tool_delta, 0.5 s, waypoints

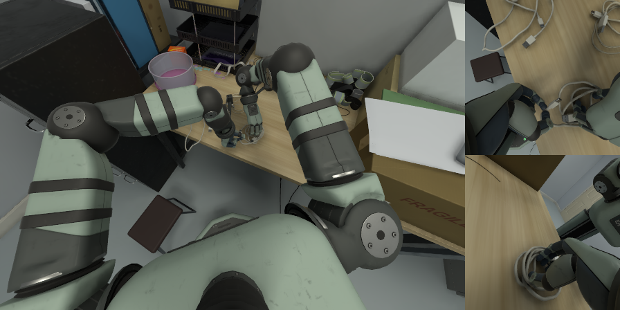R 97 520 406, 8 100 0, 26 -2 -97, 24, tips 14 21 104, 17 58 105, 4 58 105, -11 53 102. L 35 497 334, 78 61 15, 62 -78 -6, 0, tips 14 -31 91, 17 -43 92, 5 -37 53, -8 -37 47. Camera 1283, 0 88 48, 100 0 0

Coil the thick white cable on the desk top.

R500500501499500503501t499499500i500501500m500501500r500500500 L501500502500500500500t502492496i501508495m500500500r500500500
